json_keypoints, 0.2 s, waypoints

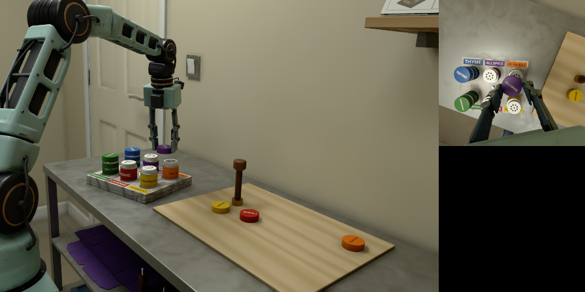R 539 276 143, 11 8 -99, 59 -81 0, 49. Base. Camera -78 -723 450, 62 74 -25, 77 -63 5
{"arm": {"points": [525.9, 266.3, 261.8, 519.1, 303.8, 142.9, 559.4, 248.4, 142.9]}, "base": [0.0, 0.0, 0.000]}

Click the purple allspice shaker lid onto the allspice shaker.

{"arm": {"points": [519.9, 312.7, 261.3, 516.6, 344.6, 142.6, 550.0, 302.7, 142.5]}}
